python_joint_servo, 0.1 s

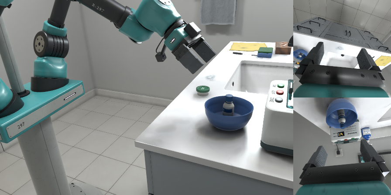R joints -17 47 88 -87 31 89, 833 -66 181, 71 -8 -70, 11 99 0, 94. L joints -12 19 96 -21 71 20, 578 277 282, 0 0 -100, 0 100 0, 94. Camera 974 -705 372, -40 82 -41, 91 41 -8
right.servo_j([-0.304, 0.817, 1.536, -1.512, 0.543, 1.553])
right.gripper.move(0.094)
left.servo_j([-0.208, 0.333, 1.667, -0.363, 1.238, 0.344])
left.gripper.move(0.094)

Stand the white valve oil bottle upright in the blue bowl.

finish()
